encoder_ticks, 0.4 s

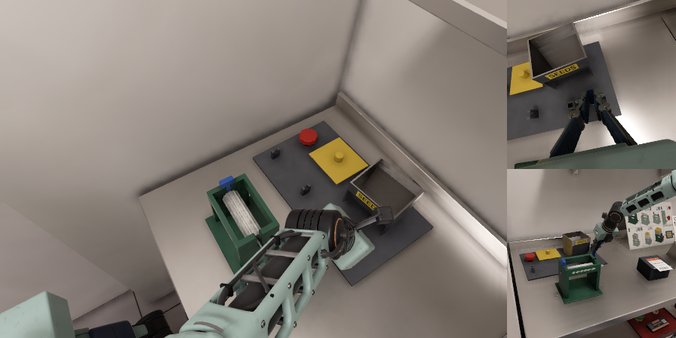R joints 43 46 51 100 -72 26 -133, 688 -53 89, 56 2 -83, 3 -100 0, 11. Torso joints 345. Base. Camera 385 -168 723, 26 50 -83, 87 -50 -3
2536,2568,2625,3190,1225,2348,533,11,345,0,0,2048

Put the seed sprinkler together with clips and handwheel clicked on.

2607,2450,2725,3271,1335,2386,507,0,345,0,0,2048
